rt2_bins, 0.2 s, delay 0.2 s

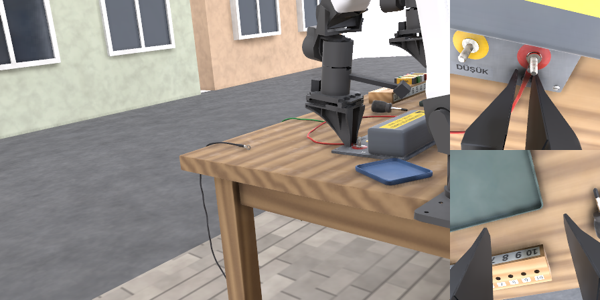R 397 -295 120, -2 -1 -100, 3 100 -1, 75. L 344 170 19, 15 -1 -99, -5 100 -2, 16. Camera -188 933 252, 75 -61 -24, -65 -75 -11

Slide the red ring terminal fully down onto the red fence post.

0 128 128 128 128 128 128 0 123 130 151 132 141 127 154
